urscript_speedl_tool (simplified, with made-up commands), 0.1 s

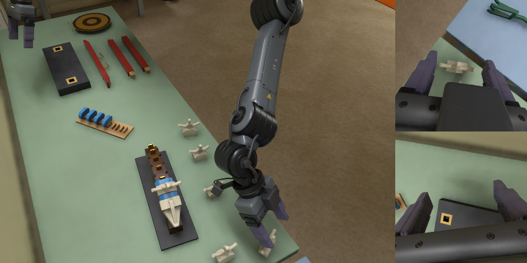R -606 599 1012, -22 91 -35, -76 7 65, 94. L 178 694 362, 47 82 -32, -56 0 -83, 72. Base. Camera 809, 0 72 69, 100 0 0

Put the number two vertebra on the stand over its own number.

right: speedl(in_tool([0.000, 0.000, 0.000, 0.00, 0.00, 0.00]), a=5)
right: rq_move(0)
left: speedl(in_tool([-0.016, 0.000, 0.013, 0.00, 0.00, 0.00]), a=5)
left: rq_move(60)
set_base([0.000, 0.000, 0.00])
